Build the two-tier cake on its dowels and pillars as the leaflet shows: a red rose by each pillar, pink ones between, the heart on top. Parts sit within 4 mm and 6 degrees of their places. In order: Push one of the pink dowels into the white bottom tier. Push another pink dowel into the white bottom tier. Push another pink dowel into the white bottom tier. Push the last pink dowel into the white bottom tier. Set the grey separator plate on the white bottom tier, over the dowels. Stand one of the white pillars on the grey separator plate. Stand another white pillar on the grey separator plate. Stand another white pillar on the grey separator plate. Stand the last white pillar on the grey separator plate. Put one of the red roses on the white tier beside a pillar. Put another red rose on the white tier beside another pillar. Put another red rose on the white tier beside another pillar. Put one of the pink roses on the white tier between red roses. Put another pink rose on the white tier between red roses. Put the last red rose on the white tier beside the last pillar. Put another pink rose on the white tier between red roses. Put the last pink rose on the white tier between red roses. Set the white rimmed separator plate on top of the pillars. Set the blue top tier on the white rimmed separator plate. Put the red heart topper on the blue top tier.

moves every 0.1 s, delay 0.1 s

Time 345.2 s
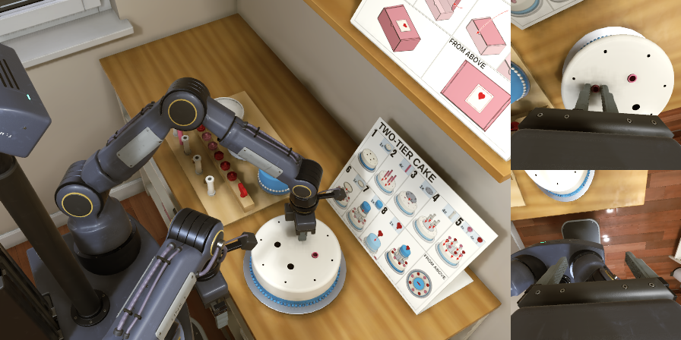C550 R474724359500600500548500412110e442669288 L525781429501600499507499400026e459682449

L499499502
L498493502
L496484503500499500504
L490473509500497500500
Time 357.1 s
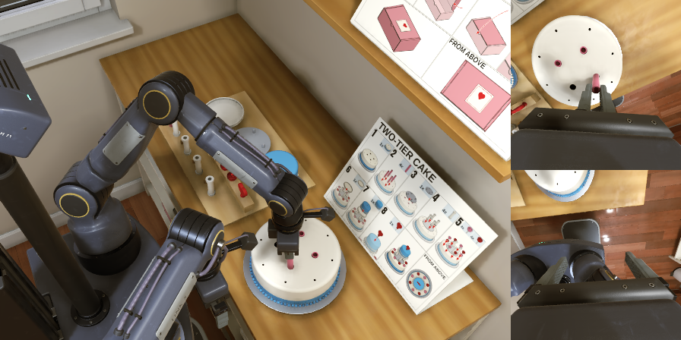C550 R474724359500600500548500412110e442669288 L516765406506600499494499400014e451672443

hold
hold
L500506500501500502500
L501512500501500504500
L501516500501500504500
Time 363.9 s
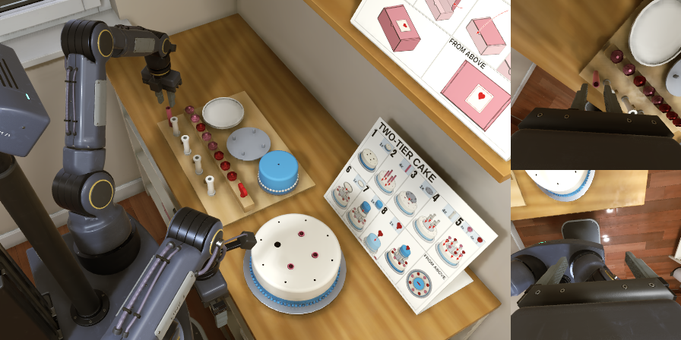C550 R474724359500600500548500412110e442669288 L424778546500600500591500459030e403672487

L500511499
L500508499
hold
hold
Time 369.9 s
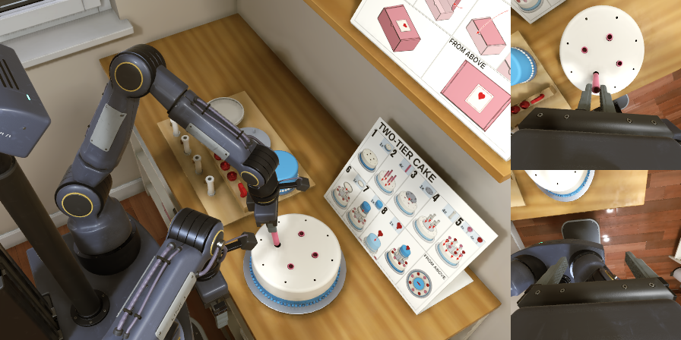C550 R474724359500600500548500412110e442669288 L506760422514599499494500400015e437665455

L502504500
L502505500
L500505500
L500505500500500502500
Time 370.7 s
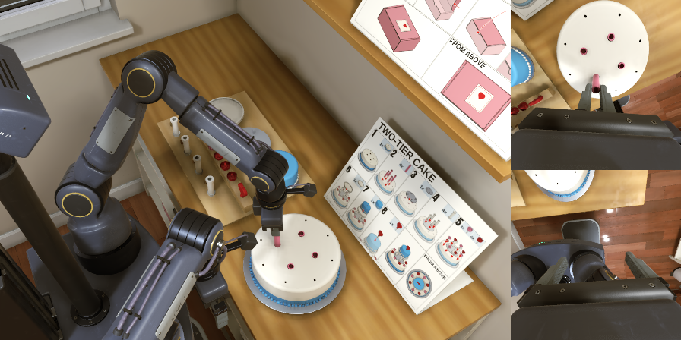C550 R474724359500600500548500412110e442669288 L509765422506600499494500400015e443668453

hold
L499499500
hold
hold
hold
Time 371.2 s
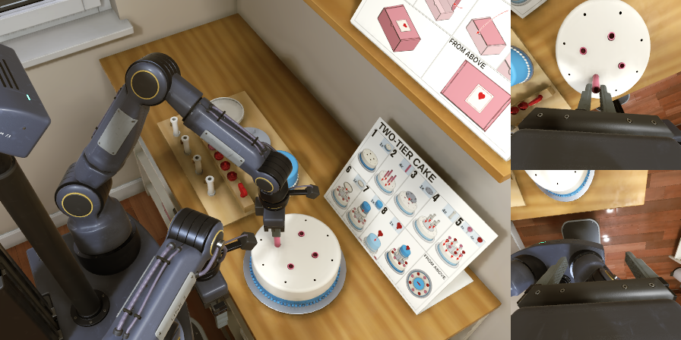C550 R474724359500600500548500412110e442669288 L509765422505600500494500400015e444669453

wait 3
L500505500500500502500
L502512500500500504500
L502517500500500504500
L500518500500500503500
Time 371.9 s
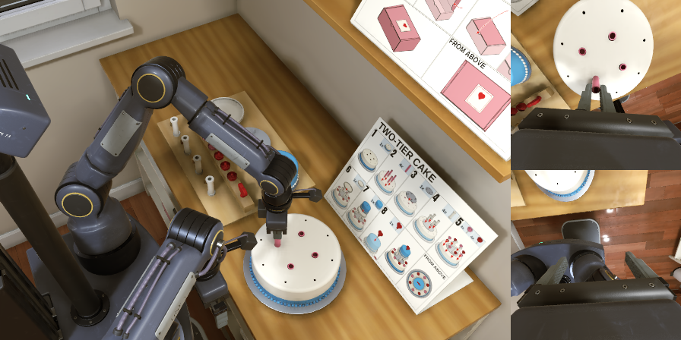C550 R474724359500600500548500412110e442669288 L510769421501600499494500400015e448672453

L499523500
L499526500
L499522500
L499514500500500499511
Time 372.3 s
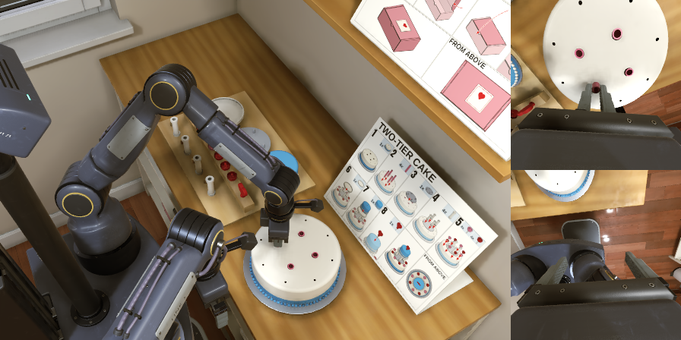C550 R474724359500600500548500412110e442669288 L510778421500600500494499400015e452675452

L498507500
hold
hold
L499499501
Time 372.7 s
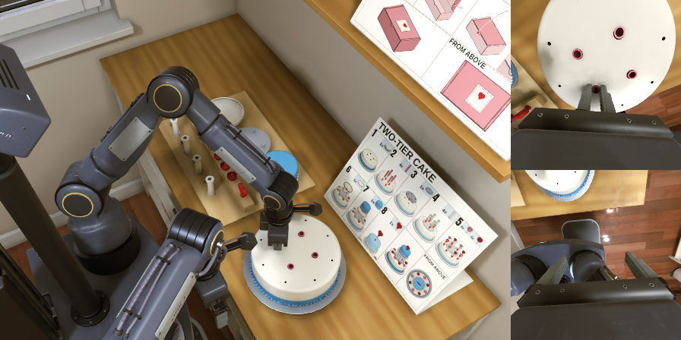C550 R474724359500600500548500412110e442669288 L510781421500600500494500400024e453677452

hold
L499498501
L499493501
L498485502
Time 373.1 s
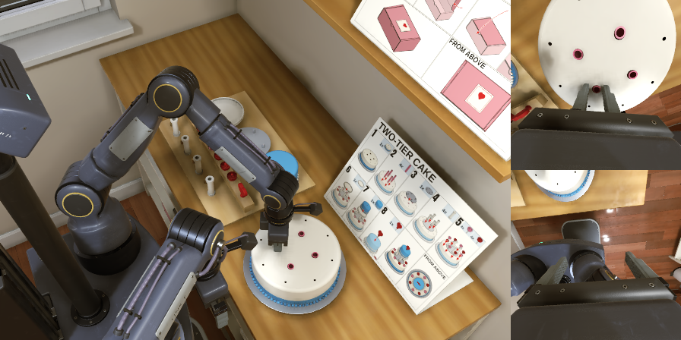C550 R474724359500600500548500412110e442669288 L510780422500600500494500400026e453676452

L495474510500498500500
L492467521500497500540e479486515
L489469534500495500540e474486520
L486477544500494500540e472488522
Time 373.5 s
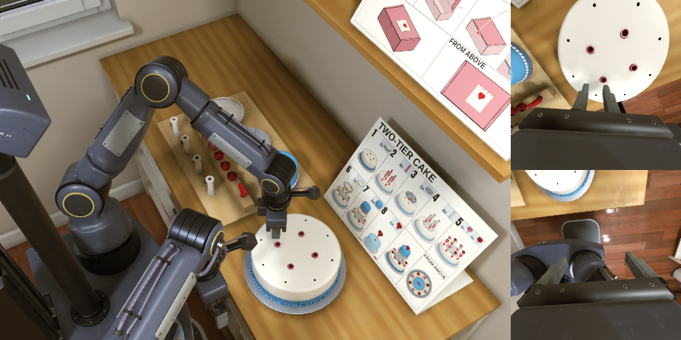C550 R474724359500600500548500412110e442669288 L507769430500600500498500400026e445671457

L484486550500492500540
L483491552500492500540
L484495550500492501540
L484497550500493501531
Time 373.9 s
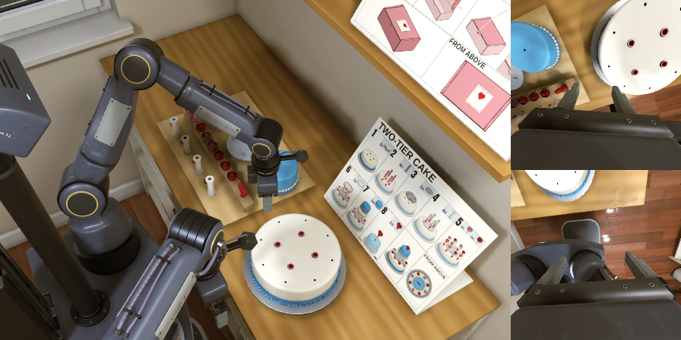C550 R474724359500600500548500412110e442669288 L502765448500600499508499400066e436668464

L484497552501492500500
L483497552501492500500
L483496551500492500500
L484496551500493500500
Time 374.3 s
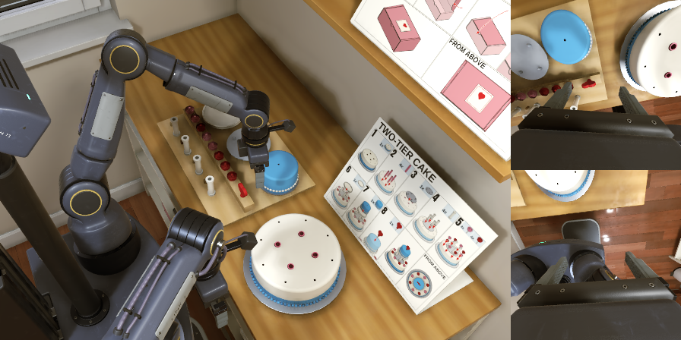C550 R474724359500600500548500412110e442669288 L494763472500600499521500402092e425666471

L484496552500492500500
L484496552501492500500
L483497551501492500500
L484499551500493500500
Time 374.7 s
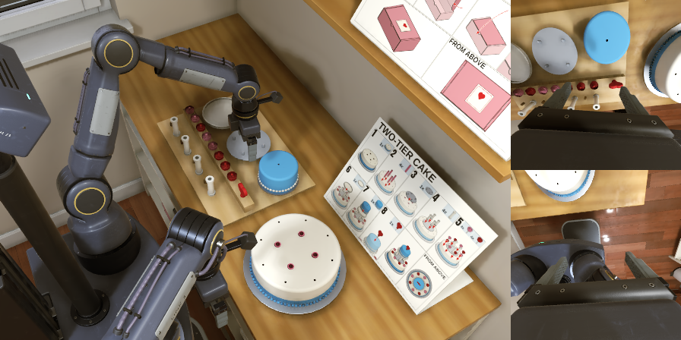C550 R474724359500600500548500412110e442669288 L487762494500600500532500405092e420667476

L484505550500493500500
L485514548500493500500
L488527539501494500500
L490537530501495500500
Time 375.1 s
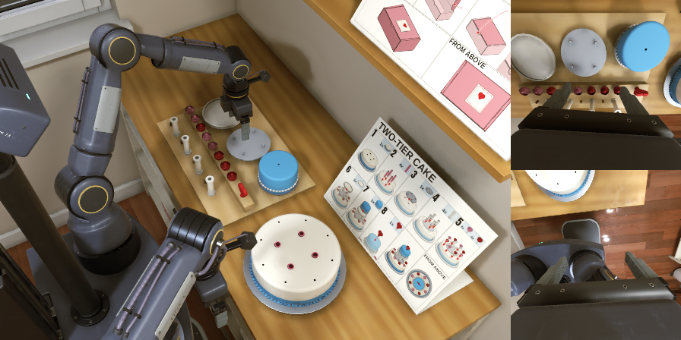C550 R474724359500600500548500412110e442669288 L482768513500600499541499409092e420672482

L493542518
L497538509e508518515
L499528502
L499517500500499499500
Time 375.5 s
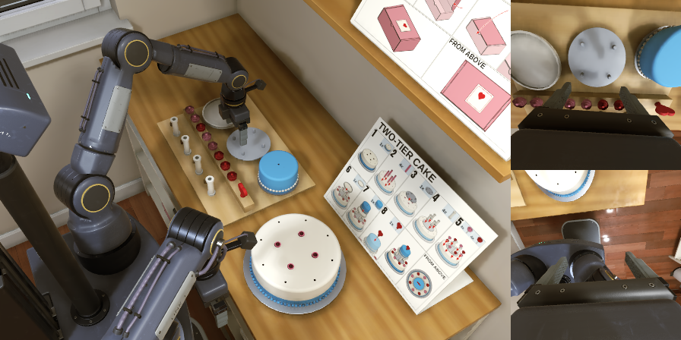C550 R474724359500600500548500412110e442669288 L480783518500600499543500410092e423678487

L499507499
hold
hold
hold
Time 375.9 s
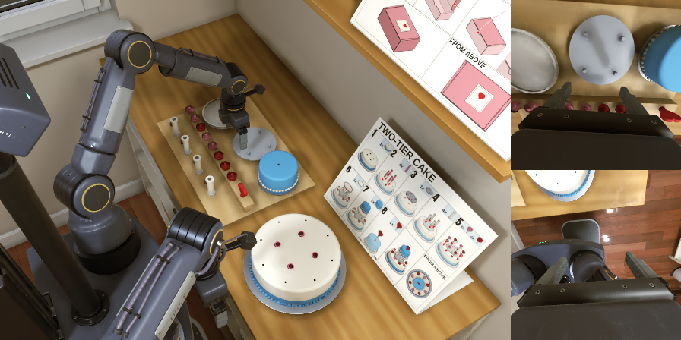C550 R474724359500600500548500412110e442669288 L480786518500600499544499410092e424680489

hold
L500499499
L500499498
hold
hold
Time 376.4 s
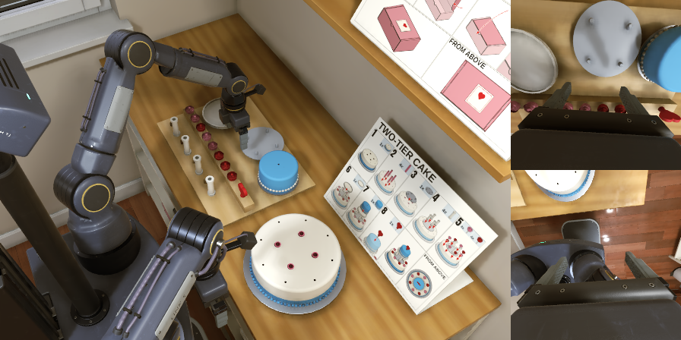C550 R474724359500600500548500412110e442669288 L480786518500600499544499410092e424680489

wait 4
L505498500
L511496500
L520495500
L524495499
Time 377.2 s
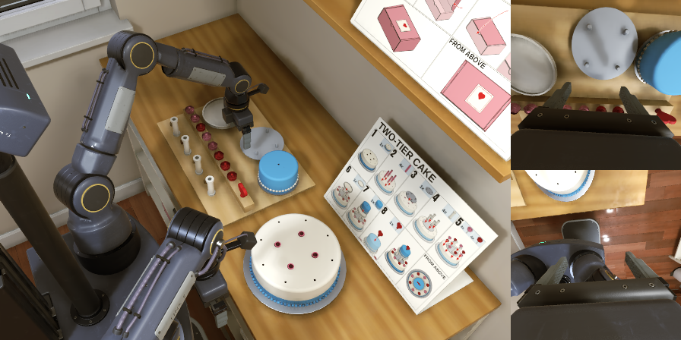C550 R474724359500600500548500412110e442669288 L485785518500600499544499410092e426682489

L520500499
L510504500
L503504500
hold
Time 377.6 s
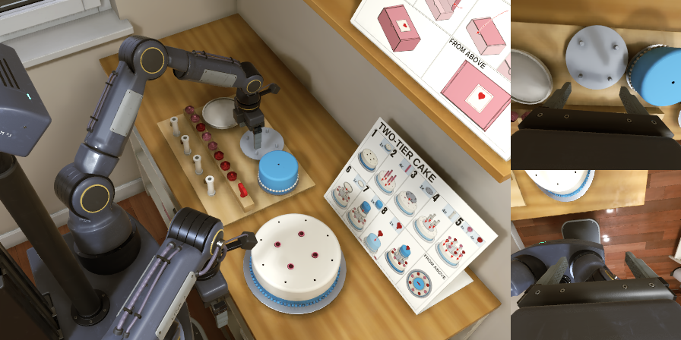C550 R474724359500600500548500412110e442669288 L490785518500600499544499410092e430684489

hold
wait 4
L500507500501501500500
L501515501
L502521501500502501500
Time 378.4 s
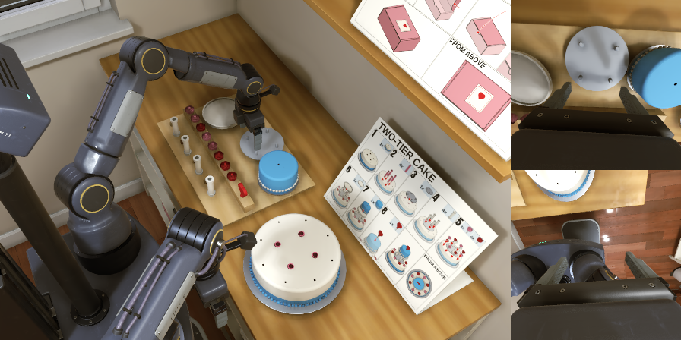C550 R474724359500600500548500412110e442669288 L491789519500600500543500410092e432686490

L501522502
L500519501
L500513500
L500507499
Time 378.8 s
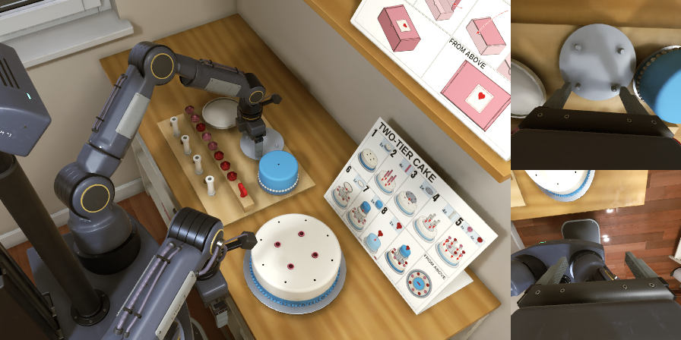C550 R474724359500600500548500412110e442669288 L491796519499600500542500409092e435690491

hold
hold
L499498500501500499460
L499499500501500500460
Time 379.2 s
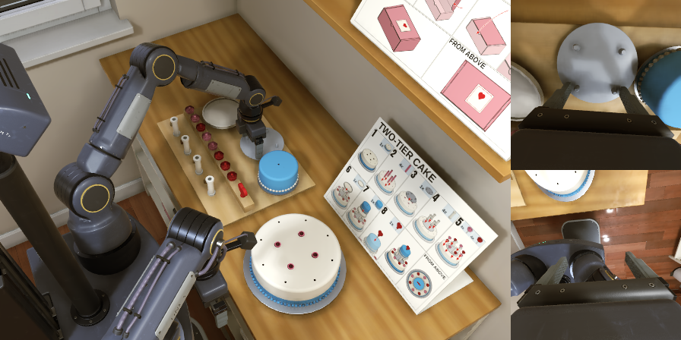C550 R474724359500600500548500412110e442669288 L491797519500600500542500409092e435691492

L499499499500500500460
hold
L499499499500500500460
L499499500500500500490
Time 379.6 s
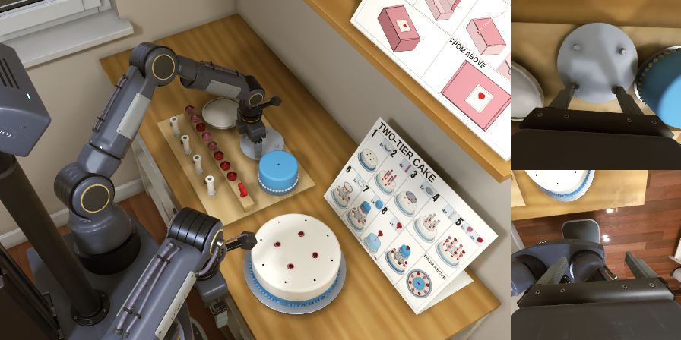C550 R474724359500600500548500412110e442669288 L491798519500600500542500409079e435691491

L499498500500500500490
L500492500500500500490
L500482499
L500467499
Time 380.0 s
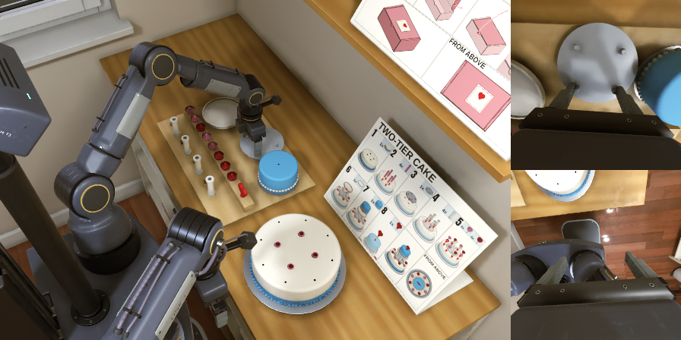C550 R474724359500600500548500412110e442669288 L491794519499600500542500409079e434689491

L499456498
L501453492
L502458484
L505471468
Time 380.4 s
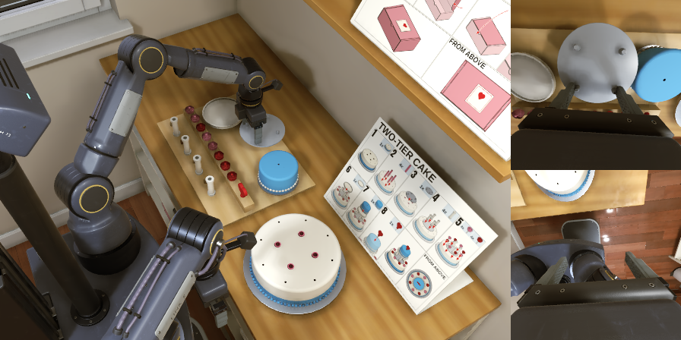C550 R474724359500600500548500412110e442669288 L492777516500600500542501409079e430680486

L508485454
L510494447
L510497445500499500500
L510498444
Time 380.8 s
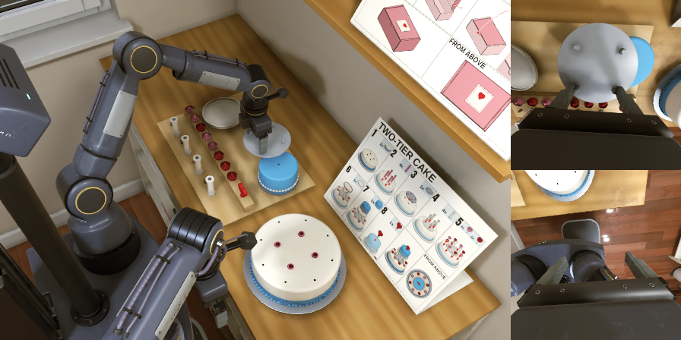C550 R474724359500600500548500412110e442669288 L496773496499600501542501409079e431674478

L509497444499499499500
L510497443e507494484
L510497444e510496484
L510498443
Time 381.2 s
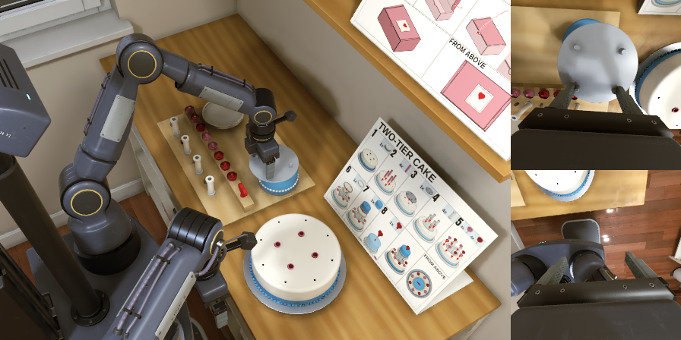C550 R474724359500600500548500412110e442669288 L501772473500600500543500410079e435671471

L510497443
L510498444499499500500
L510498444
L510497444
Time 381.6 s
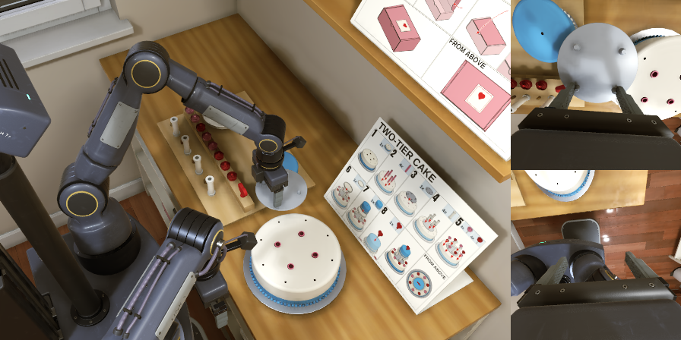C550 R474724359500600500548500412110e442669288 L506771449500600500544500410079e441670461

L509497445
L509497446
L509498447
L509500449
